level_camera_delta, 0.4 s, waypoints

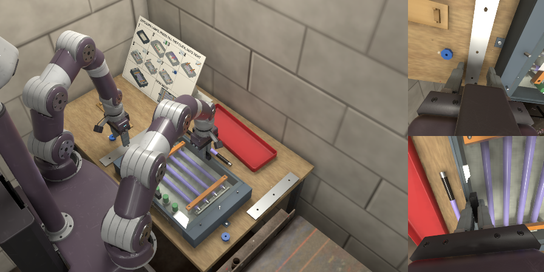R -6 1167 941, 0 100 -1, -72 0 -70, 14. L -330 1174 1021, 0 100 0, 70 0 -72, 52. Base. Camera 1241, -1 75 66, 100 1 0

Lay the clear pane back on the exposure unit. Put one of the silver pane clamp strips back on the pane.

R500494498498500501494 L500500500501500499500 B500500500
